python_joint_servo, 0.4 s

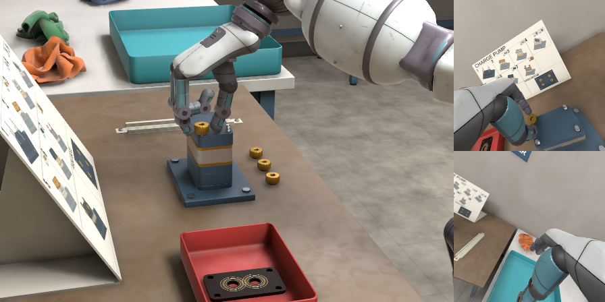R joints 29 106 -4 127 84 -58 42, 545 -429 445, 0 0 -100, 100 0 0, 119, tips 21 -14 152, 30 130 154, 6 130 155. L joints 58 43 -50 109 27 -85 63, 723 211 133, 0 -2 -100, -97 -26 0, 14, tips 21 -33 153, 23 -81 155, 9 -54 93. Torso joints 524. Camera 837 1342 585, -12 -91 -40, -99 13 1
right.servo_j([0.507, 1.851, -0.063, 2.217, 1.474, -1.018, 0.728])
right.gripper.move(0.119)
right.move_thumb(0.021, -0.014, 0.152)
right.move_index(0.030, 0.130, 0.154)
right.move_middle(0.006, 0.130, 0.155)
left.servo_j([1.017, 0.753, -0.866, 1.897, 0.467, -1.481, 1.100])
left.gripper.move(0.014)
left.move_thumb(0.021, -0.033, 0.153)
left.move_index(0.023, -0.081, 0.155)
left.move_middle(0.009, -0.054, 0.093)
torso.move(0.524)

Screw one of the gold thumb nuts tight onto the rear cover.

right.servo_j([0.510, 1.852, -0.063, 2.220, 1.475, -1.018, 0.730])
left.servo_j([1.026, 0.623, -0.859, 1.854, 0.294, -1.824, 1.447])
left.gripper.move(0.010)
left.move_index(0.024, -0.071, 0.155)
left.move_middle(0.009, -0.055, 0.092)
